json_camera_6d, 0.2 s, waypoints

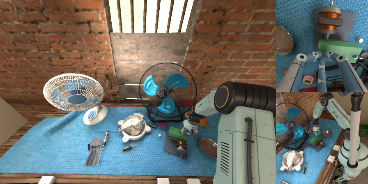R 386 329 745, 0 80 60, -71 -43 56, 1, tips 0 -9 145, 6 6 145, -7 4 144. Base. Camera 1569, 0 -80 -60
{"arm": {"position": [0.386, 0.329, 0.745], "rotation": [-0.706, 0.423, -0.567, -0.708, -0.426, 0.564], "gripper": 0.001, "thumb": [0.000, -0.009, 0.145], "index": [0.006, 0.006, 0.145], "middle": [-0.007, 0.004, 0.144]}, "base": [0.000, 0.000, 0.000]}

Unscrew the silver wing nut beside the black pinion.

{"arm": {"position": [0.386, 0.329, 0.744], "rotation": [-0.313, 0.570, -0.760, -0.950, -0.188, 0.250], "gripper": 0.000, "thumb": [0.000, -0.003, 0.143], "index": [-0.001, -0.001, 0.140], "middle": [-0.001, 0.000, 0.140]}, "base": [0.000, 0.000, 0.000]}
